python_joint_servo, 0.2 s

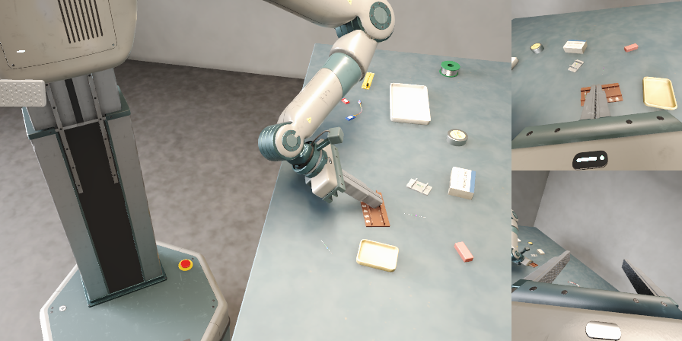R joints 51 25 -9 118 -92 70 -32, 604 -72 563, 33 94 -7, 88 -28 39, 128. L joints 20 64 -69 126 2 -108 -51, 399 521 23, 32 72 -62, 91 -41 0, 1. Torso joints 839. Camera 1009 -31 806, -68 31 -67, 42 91 -1
right.servo_j([0.891, 0.438, -0.164, 2.056, -1.606, 1.230, -0.558])
right.gripper.move(0.128)
left.servo_j([0.356, 1.110, -1.203, 2.200, 0.027, -1.885, -0.883])
left.gripper.move(0.001)
torso.move(0.839)

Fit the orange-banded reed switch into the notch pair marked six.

left.servo_j([0.386, 1.103, -1.187, 2.217, 0.051, -1.914, -0.911])
